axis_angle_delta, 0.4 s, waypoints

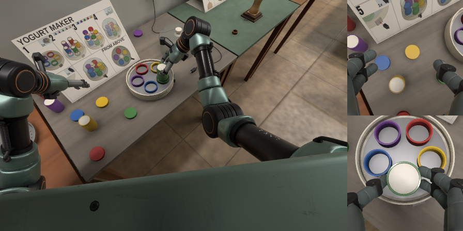R 642 -21 114, 16 53 -83, 96 -29 -1, 44, tips 0 -33 145, 12 26 146, -12 28 147. L 493 310 206, 54 6 -84, 10 -99 0, 86, tips 0 53 146, 12 -51 147, -12 -51 147. Base. Camera 118 -6 638, 46 -6 -89, -12 -99 0

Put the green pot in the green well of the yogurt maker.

right position: 0.0 0.0 -1.8; gripper: 2.8; thumb: 0.0 1.5 -0.3; index: 0.0 -1.1 -0.3; middle: 0.0 -1.3 -0.3
left position: 0.0 0.0 0.0; rotation: 0.97 -0.25 -0.04 0.1; gripper: 8.6; thumb: 0.0 0.1 0.0; index: 0.0 0.1 0.0; middle: 0.0 0.0 0.0
